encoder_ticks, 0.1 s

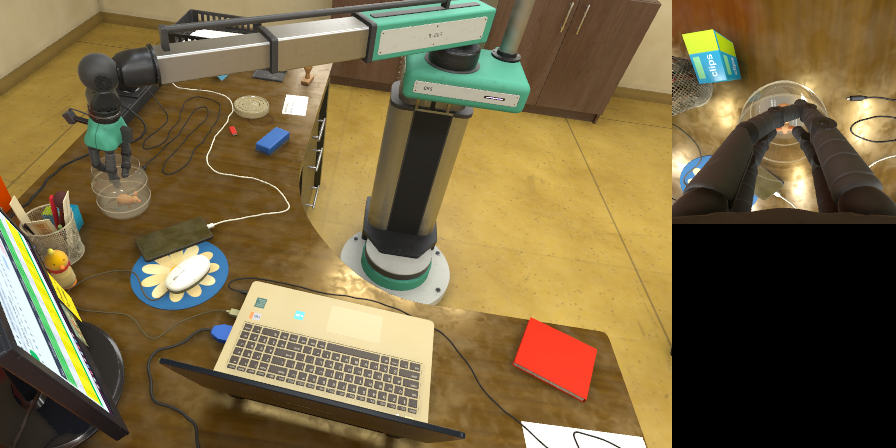R joints 53 230 221 -5 -84 129, 615 -771 848, 0 -13 -99, -100 2 0, 0, tips 18 12 140, 18 20 157, -18 18 155, -18 -18 155. Torso joints 762. Camera 1411 -223 1536, -73 -3 -68, -13 99 9
2647,230,221,1996,1090,3515,0,18,12,140,18,20,157,-18,18,155,-18,-18,155,762

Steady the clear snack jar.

2646,229,220,1992,1094,3516,0,18,16,137,18,9,155,-18,19,155,-18,-19,155,734
